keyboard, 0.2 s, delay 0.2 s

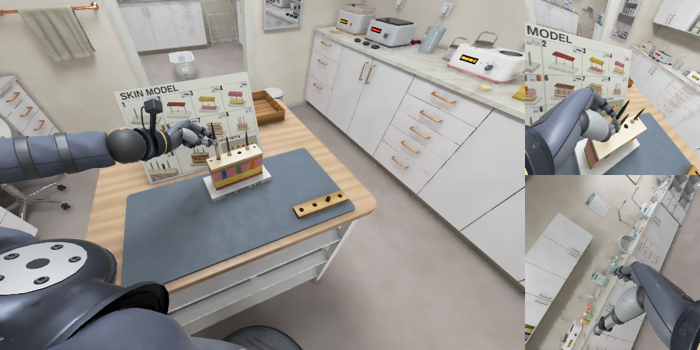R 567 36 17, 59 0 81, 80 11 -59, 96, tips 15 -12 123, 21 106 124, 4 106 125, -13 107 122, -28 104 102. L -144 360 478, 81 55 21, 24 1 -97, 1, tips 15 -36 124, 16 -58 125, 6 -45 63, -10 -43 56, -22 -42 50. Base. Head 25 47. Camera 559, 0 73 69, 100 0 0

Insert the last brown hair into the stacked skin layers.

L> f4 x1
